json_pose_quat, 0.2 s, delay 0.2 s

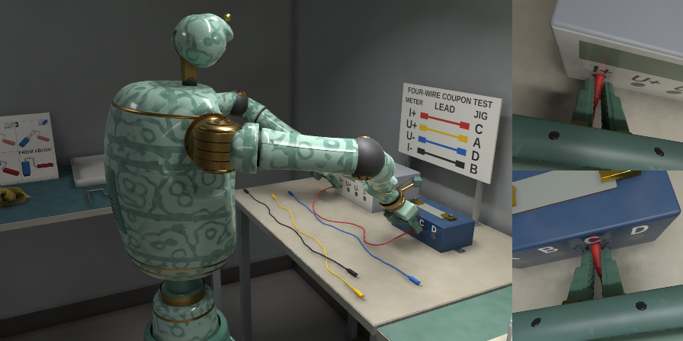R 662 -155 900, 65 2 -76, 3 -100 1, 10. L 648 274 899, 65 3 -76, 4 -100 0, 11. Base. Camera -218 -1172 1492, 34 89 -31, 93 -36 -2
{"right": {"position": [0.662, -0.155, 0.900], "rotation": [0.003, -0.938, -0.017, -0.347], "gripper": 0.010}, "left": {"position": [0.648, 0.274, 0.899], "rotation": [0.008, -0.938, -0.019, -0.347], "gripper": 0.011}, "base": [0.000, 0.000, 0.000]}

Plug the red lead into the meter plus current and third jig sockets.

{"right": {"position": [0.663, -0.155, 0.900], "rotation": [0.003, -0.934, -0.017, -0.356], "gripper": 0.000}, "left": {"position": [0.650, 0.274, 0.899], "rotation": [0.008, -0.935, -0.019, -0.355], "gripper": 0.000}, "base": [0.001, 0.000, 0.000]}
